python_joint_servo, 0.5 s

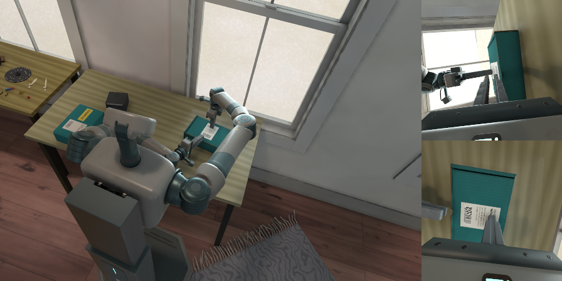R joints 88 12 -106 61 97 -74 -38, 750 -64 872, 0 0 -100, 100 -6 0, 0. L joints 53 17 -101 114 -29 -87 4, 618 -48 888, 95 -23 -21, -21 2 -98, 14. Torso joints 727. Base. Camera -386 -384 2178, 61 17 -77, 39 -92 11
right.servo_j([1.543, 0.205, -1.851, 1.061, 1.685, -1.296, -0.666])
right.gripper.move(0.000)
left.servo_j([0.932, 0.305, -1.755, 1.991, -0.513, -1.520, 0.076])
left.gripper.move(0.014)
torso.move(0.727)
base.move(0.000, 0.000, 0.000)

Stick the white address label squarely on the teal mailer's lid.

right.servo_j([1.576, 0.288, -1.875, 1.336, 1.643, -1.267, -0.475])
right.gripper.move(0.022)
left.servo_j([0.933, 0.305, -1.754, 1.997, -0.514, -1.525, 0.073])
torso.move(0.726)
